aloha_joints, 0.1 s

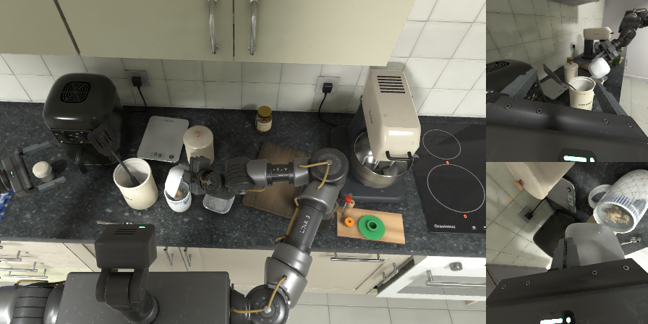R joints 103 32 -100 129 -36 -38 69, 534 -19 204, 61 63 -49, -67 7 -74, 4. L joints 5 76 12 117 -29 32 -116, 492 352 298, 51 -86 -7, -83 -47 -30, 110. Torso joints 751. Base. Camera -113 -193 1223, 55 -2 -84, -1 -100 2
[0.084, 1.327, 0.203, 2.036, -0.505, 0.558, -2.030, 1.00, 1.796, 0.560, -1.751, 2.256, -0.629, -0.667, 1.206, 0.03, 0.751, 0.000, 0.000, 0.000]

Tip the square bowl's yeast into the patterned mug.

[0.083, 1.327, 0.205, 2.036, -0.505, 0.558, -2.031, 1.00, 1.818, 0.568, -1.742, 2.216, -0.638, -0.610, 1.139, 0.00, 0.751, 0.000, 0.000, 0.000]
